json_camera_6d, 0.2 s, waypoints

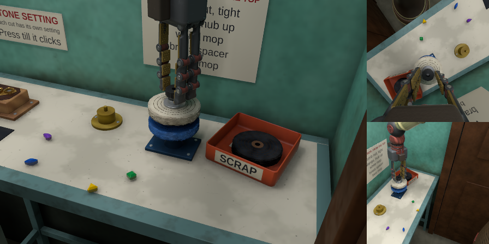R -15 -68 613, -3 83 56, -67 -43 60, 43. Camera 424, 3 -83 -55
{"arm": {"position": [-0.015, -0.068, 0.613], "rotation": [-0.744, 0.352, -0.568, -0.668, -0.434, 0.605], "gripper": 0.043}}

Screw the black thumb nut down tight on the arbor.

{"arm": {"position": [-0.016, -0.068, 0.612], "rotation": [-0.682, 0.387, -0.620, -0.730, -0.403, 0.552], "gripper": 0.022}}
